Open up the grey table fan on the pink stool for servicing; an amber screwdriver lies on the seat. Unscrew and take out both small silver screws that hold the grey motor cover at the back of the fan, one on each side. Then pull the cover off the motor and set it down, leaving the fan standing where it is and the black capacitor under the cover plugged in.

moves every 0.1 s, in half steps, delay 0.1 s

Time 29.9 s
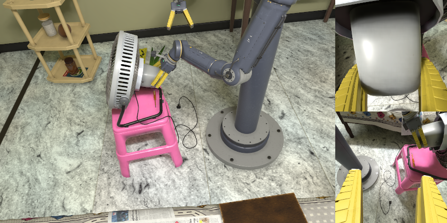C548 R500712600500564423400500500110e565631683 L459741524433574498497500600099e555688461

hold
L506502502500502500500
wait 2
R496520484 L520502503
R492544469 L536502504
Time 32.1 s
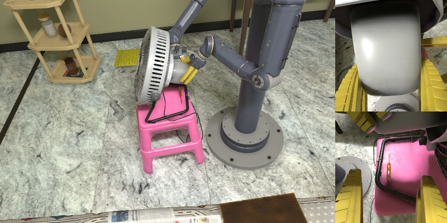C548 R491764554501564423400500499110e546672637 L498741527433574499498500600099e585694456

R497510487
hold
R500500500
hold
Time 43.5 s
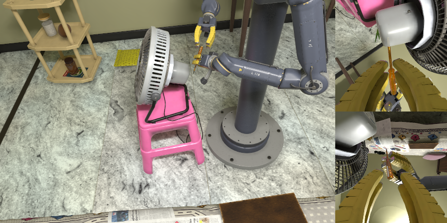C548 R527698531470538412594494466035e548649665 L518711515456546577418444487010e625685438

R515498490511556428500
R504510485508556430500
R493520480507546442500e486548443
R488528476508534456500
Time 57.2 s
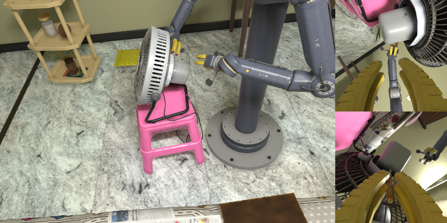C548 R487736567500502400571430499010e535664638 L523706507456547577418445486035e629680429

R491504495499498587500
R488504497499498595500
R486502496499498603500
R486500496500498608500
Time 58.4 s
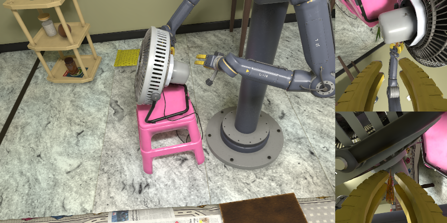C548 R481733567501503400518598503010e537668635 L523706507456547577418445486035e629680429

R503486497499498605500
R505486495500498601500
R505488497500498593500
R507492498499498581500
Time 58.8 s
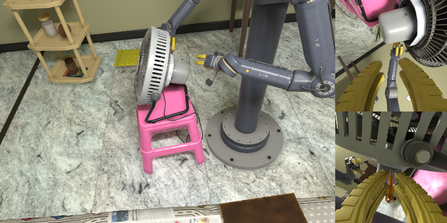C548 R481731567500503400445584503010e542669638 L523706507456547577418445486035e629680429

R504496501498498547500
R501498504499500510500
R496500507500500475500
R495502509500502452500
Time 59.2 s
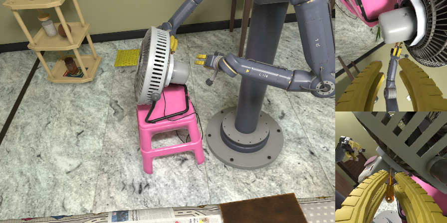C548 R482730567500503400420560502009e544669639 L523706507456547577418445486035e629680429

R495506505499502434500
R494510500499502419500
R494512498500502407500
R496512501502502401500
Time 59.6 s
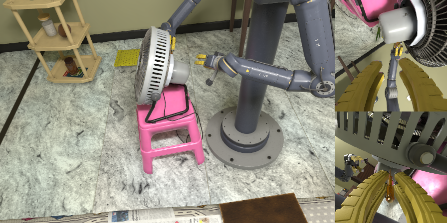C548 R481731568500503400453588502009e541668638 L523706507456547577418445486035e629680429

R498514501502502393500
R500516500500502386500
R502514499501502382500
R508512500502504378500
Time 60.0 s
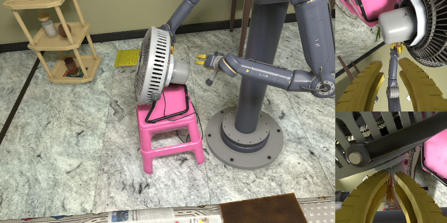C548 R480734568501502400526597503009e537668634 L523706507456547577418445486035e629680429

R513510499502504376500
R513508499500502376500
R512506501500502378500e489492503
R512502501500502384500
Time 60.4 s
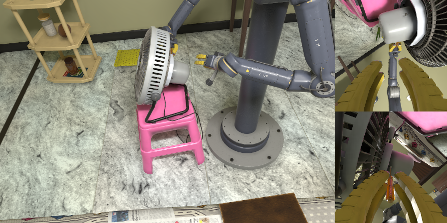C548 R482736568501502400591542502009e536668634 L523706507456547577418445486035e629680429

R514498502501502388500
R513496499501502395500
R513494499499502402500
R510494501500502415500
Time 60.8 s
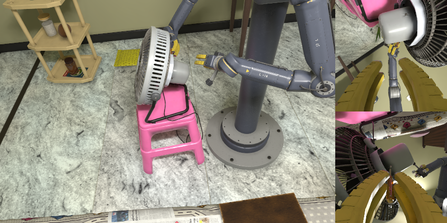C548 R485736568501502400593464500009e535665637 L523706507456547577418445486035e629680429

R504496499499500448500
R501498498499500479500
R501500498
hold
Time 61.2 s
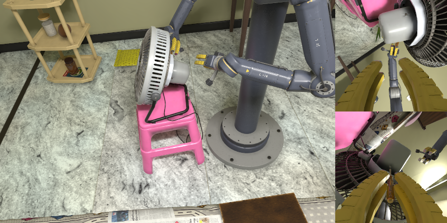C548 R486735568501501400571430499009e535664639 L523706507456547577418445486035e629680429

hold
R502502499
R503502497
hold
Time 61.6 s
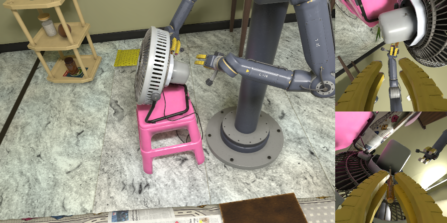C548 R487735568501501400571430499009e535664639 L523706507456547577418445486035e629680429

R501500496
R500502494
R500502492
R500500492
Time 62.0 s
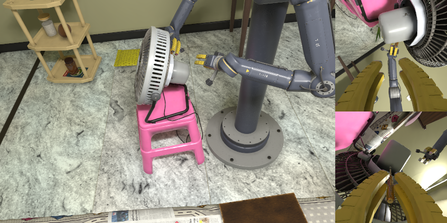C548 R487735567500501400571430499010e535664639 L523706507456547577418445486035e629680429

hold
hold
R501500498
R499500502
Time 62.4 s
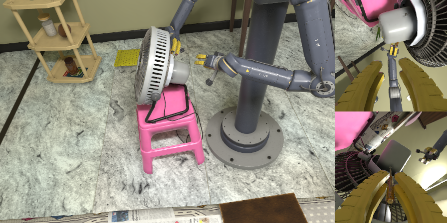C548 R487735567500501400571430499010e535664639 L523706507456547577418445486035e629680429

R497498503
R497496503
hold
hold
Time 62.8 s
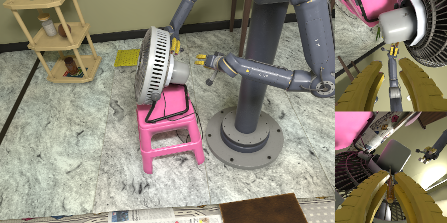C548 R486735568501501400571430499009e535664639 L523706507456547577418445486035e629680429

hold
R501502498
R503502497
R503502497
hold
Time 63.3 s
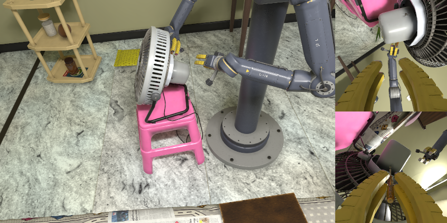C548 R486735568500501400571430499009e535664639 L523706507456547577418445486035e629680429

R502502494
R500500492
hold
R500500492
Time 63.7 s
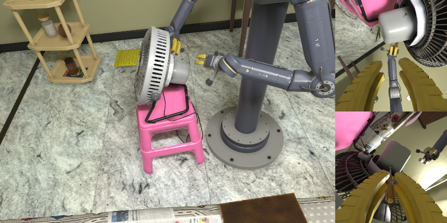C548 R487735567500501400571430499010e535664639 L523706507456547577418445487035e629680429

hold
hold
R501498498
R499498502
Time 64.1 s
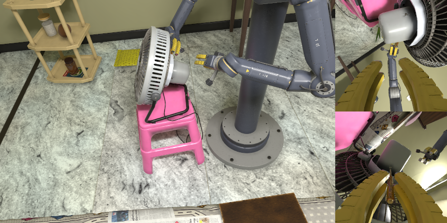C548 R487735567500501400571430499010e535665639 L523706507456547577418445486035e629680429

R497498503
R495496503
hold
hold
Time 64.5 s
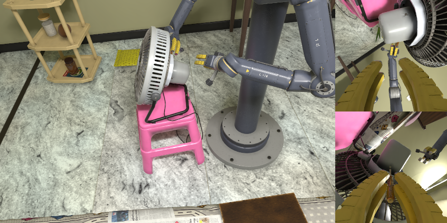C548 R486735568501501400571430499009e535664639 L523706507456547577418445486035e629680429

hold
R502502501
R502504499
R503504497
R501502496
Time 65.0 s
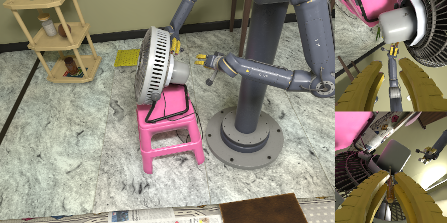C548 R486735568500501400571430499009e535664639 L523706507456547577418445486035e629680429

R502500494
R500500492
hold
hold
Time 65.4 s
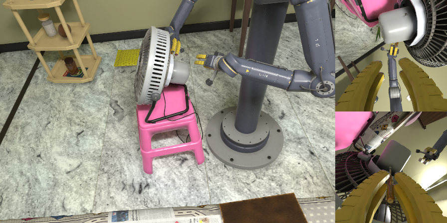C548 R487735567500501400571430499010e535664638 L523706507456547577418445486035e629680429

R499502496499500533500
R495502497501498566500
R491504495499498587500
R486504496499498595500
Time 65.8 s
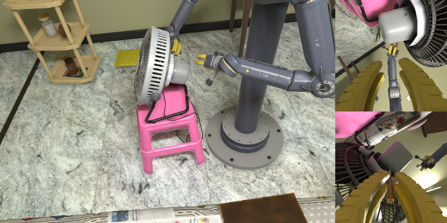C548 R486736567500502400589454500010e536665638 L523706507456547577418445486035e629680429

R488502497500498601500
R486500496500498608500
R486496496501498612500
R486494496500498616500e497500495
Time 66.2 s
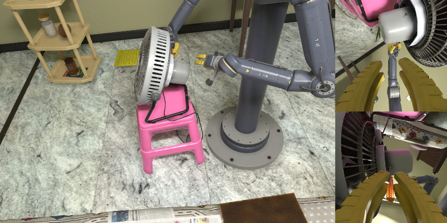C548 R483736567501502400597524501010e536668634 L523706507456547577418445486035e629680429

R486490496499496620500
R488488497499496620500
R493486496501498620500
R495486497499498620500
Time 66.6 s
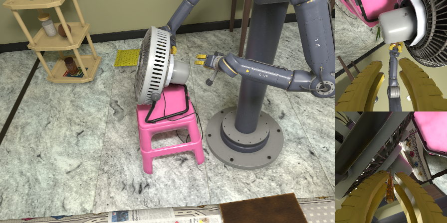C548 R481734567501503400547588503010e536668634 L523706507456547577418445486035e629680429

R499486498500498616500
R501486496499498612500
R503488497499498605500
R505490497498498599500
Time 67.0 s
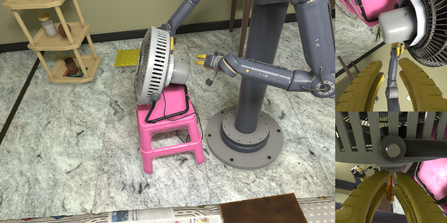C548 R481732567501503400469595503010e540668637 L523706507456547577418445486035e629680429

R505488495500498593500
R505490497499498581500
R504494501499500549500
R501500504497500510500
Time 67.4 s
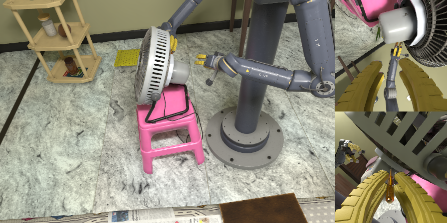C548 R482730567500504400420560502010e544669639 L523706507456547577418445486035e629680429

R498502508498500475500
R494504507499500450500
R495504505502502432500
R494508500501502419500
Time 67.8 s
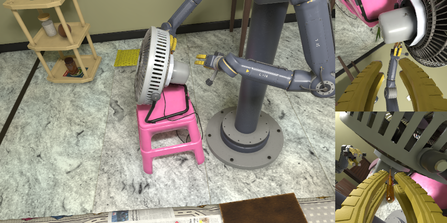C548 R481730568501503400435576502009e543669638 L523706507456547577418445486035e629680429

R493510502502502409500
R496512501500502401500
R498514501500502392500
R501514498501502387500
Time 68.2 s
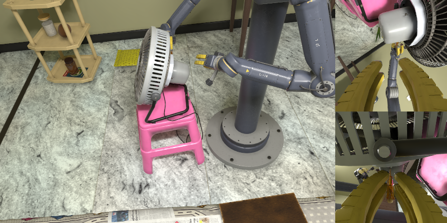C548 R480732568501503400496600502009e539668636 L523706507456547577418445486035e629680429

R504512499501504382500
R508510500502504378500e488492499
R512512501500504376500
R510506501502502376500
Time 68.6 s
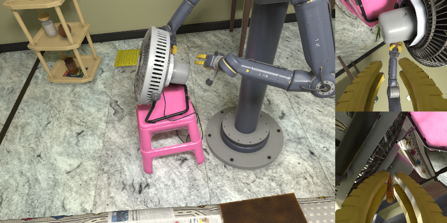C548 R482735568501502400572569502009e537668634 L523706507456547577418445486035e629680429

R512504501501502380500
R513502499500502384500
R513500497499502388500
R513496499500502392500
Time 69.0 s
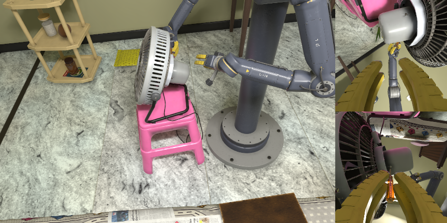C548 R484736568501502400600492500009e535666636 L523706507456547577418445486035e629680429

R510494501500502401500
R508494500500502415500
R504496499499500448500
R502498499499500479500
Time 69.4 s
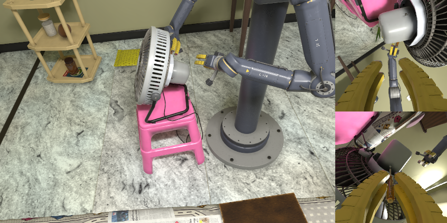C548 R486735568500502400574433499009e535664639 L523706507456547577418445486035e629680429

hold
R500500500
hold
R501502498
R503504497
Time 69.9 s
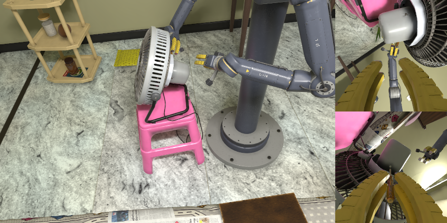C548 R486735568500501400571430499009e535664639 L523706507456547577418445486035e629680429

hold
R501502496
R500500494
R500500492
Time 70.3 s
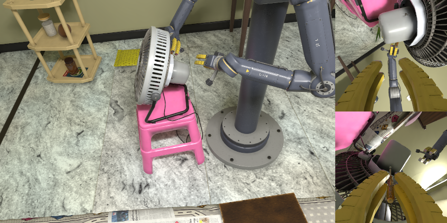C548 R486735568500501400571430499009e535665638 L523706507456547577418445486035e629680429

hold
hold
R497500495500498531500
R495502497501498566500
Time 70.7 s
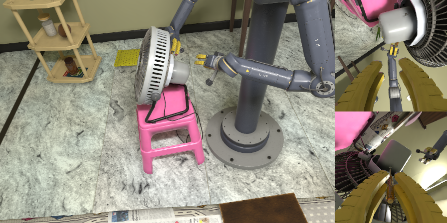C548 R486736567500501400571430499010e535665638 L523706507456547577418445486035e629680429

R491504495499498587500
R488504497499498595500
R486502496499498603500
R488498497500498608500
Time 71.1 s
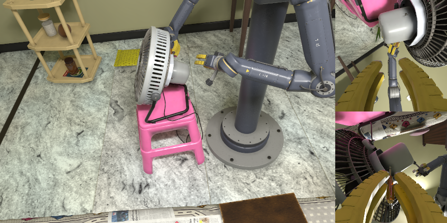C548 R485736567501502400597477500010e536667636 L523706507456547577418445486035e629680429

R489498495499498612500
R486494496499498618500
R488490497501498620500e498500499
R491488495501498620500
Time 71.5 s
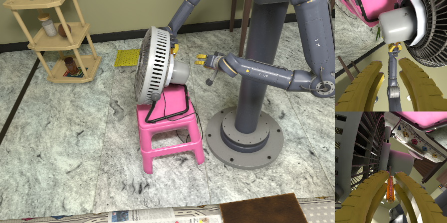C548 R482736567501502400585552502010e536668634 L523706507456547577418445486035e629680429

R493488496501496620500
R495488497499496620500
R499486498500498616500
R501486496499498612500
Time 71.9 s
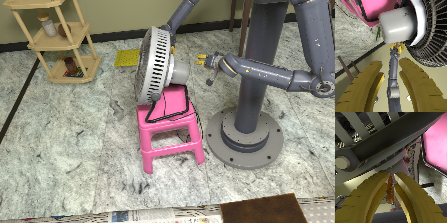C548 R481733567501503400518598503010e538668635 L523706507456547577418445486035e629680429

R503488497499498605500
R503490497498498601500
R505490497498498593500
R505492497499498581500
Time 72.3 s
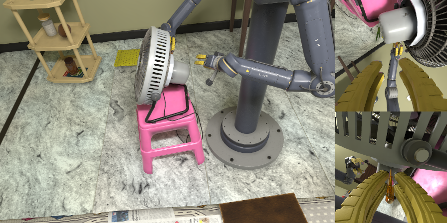C548 R481731567501503400445584502010e542669638 L523706507456547577418445486035e629680429

R504494501500500548500
R503498505499502510500
R498502508498502475500
R496506507498500452500
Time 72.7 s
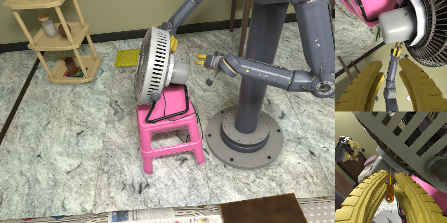C548 R482730567500503400420559502009e544669639 L523706507456547577418445486035e629680429

R493506504500500432500
R494506500501502419500
R496510501502502407500
R496512499502502401500
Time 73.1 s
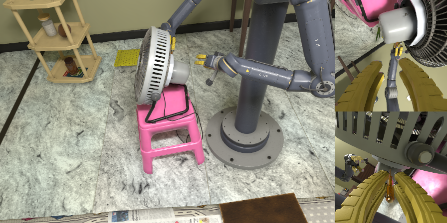C548 R481731568501503400453588502009e541669638 L523706507456547577418445486035e629680429

R496514501500502392500
R502512501499504388500
R506512500501504382500
R506510500502502378500
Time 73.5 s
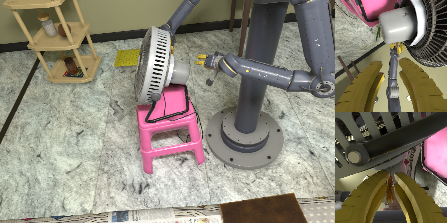C548 R481734568501502400526596502009e538668635 L523706507456547577418445486035e629680429

R508510500500502376500e483492495
R510508501500502376500
R512506501502502378500
R513502499501502382500
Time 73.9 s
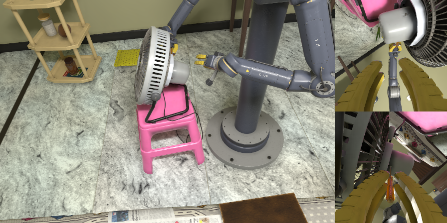C548 R482736568501502400591542501009e535667634 L523706507456547577418445486035e629680429

R513498499501502388500
R512496501501502395500
R511494499499502402500
R508494500500502415500
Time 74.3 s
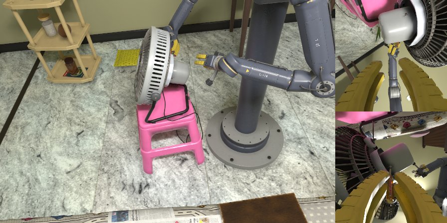C548 R485736568501502400593464500009e535665637 L523706507456547577418445486035e629680429

R502496499499500448500
R500498500499500479500
hold
R502500501
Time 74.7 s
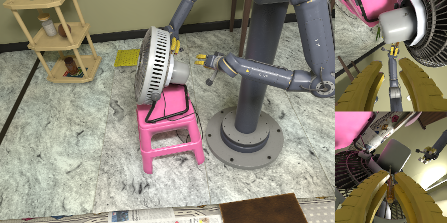C548 R486735568501501400572430499009e535664639 L523706507456547577418445486035e629680429

R502500501500500500500
R502502499
R503504497
hold
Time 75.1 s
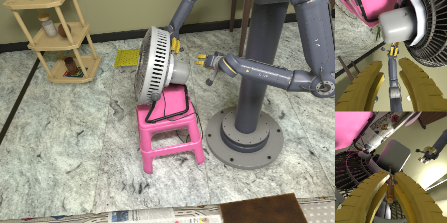C548 R486735568500501400571430499009e535664639 L523706507456547577418445486035e629680429

R501502496
R500500494
R500500492
hold
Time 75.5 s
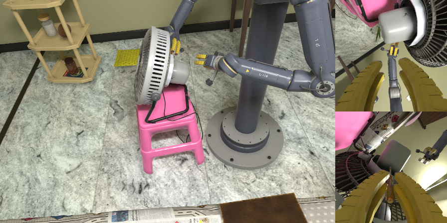C548 R486735568500501400571430499010e535665638 L523706507456547577418445486035e629680429

hold
R501500498
R499498502
R497498503
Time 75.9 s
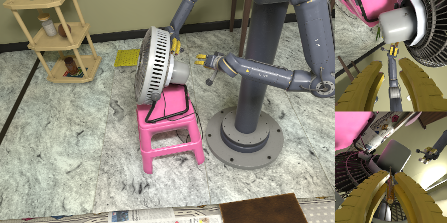C548 R486735568500501400571430499010e535665638 L523706507456547577418445486035e629680429

R497496503
R498496501
hold
hold
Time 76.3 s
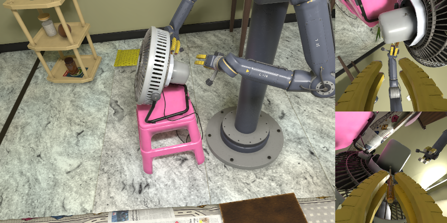C548 R486735568500501400572430499009e535664639 L523706507456547577418445486035e629680429

hold
R502502499
R505504497
hold
R501502498
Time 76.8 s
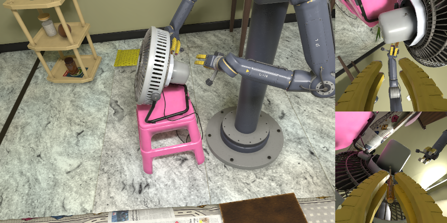C548 R486735568500501400571430499009e535664639 L523706507456547577418445486035e629680429

R500500494
R500500492
R500500492
hold
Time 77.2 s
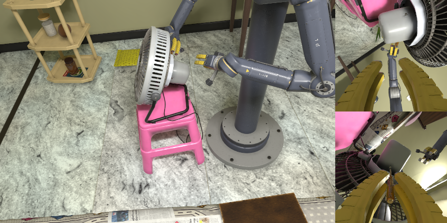C548 R486735568500501400571430499010e535664639 L523706507456547577418445487035e629680429

hold
R501500498
R499498502
R497498503
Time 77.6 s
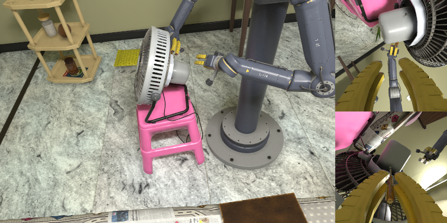C548 R486735568500501400571430499010e535665638 L523706507456547577418445486035e629680429

R497496503
hold
R499498502
hold
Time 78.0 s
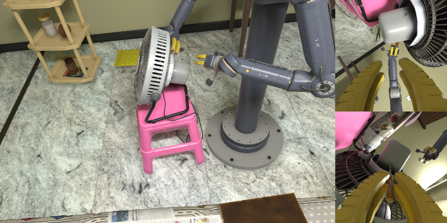C548 R486735568500501400572430499009e535664639 L523706507456547577418445486035e629680429

hold
R502502499
R503504497
R503504497
R501502496
R500500494
